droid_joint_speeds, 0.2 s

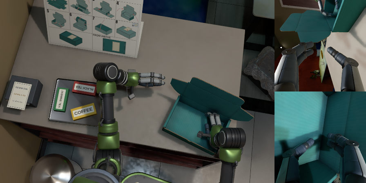R joints -16 -2 120 10 -114 2, 499 -62 34, 62 33 -71, 72 13 68, 34, tips 0 -25 145, 12 26 146, -12 26 147. L joints 21 13 102 44 -109 -78, 561 185 138, 30 -94 -15, -1 16 -99, 36, tips 0 28 146, 12 -26 147, -12 -26 147. Torso joints 570. Base. Camera 134 137 1365, 28 9 -96, 33 -94 0

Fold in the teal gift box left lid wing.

[0.00, 0.00, 0.00, 0.00, 0.00, 0.00, 0.43, 0.000, 0.000, 0.000, 0.000, 0.000, 0.000, 0.000, 0.003, -0.005, -0.12, 0.42, -0.91, 0.60, -0.12, 0.36, 0.71, 0.000, 0.000, 0.000, 0.000, 0.000, 0.000, 0.000, 0.000, 0.000, 0.000, 0.000, 0.000, 0.00]
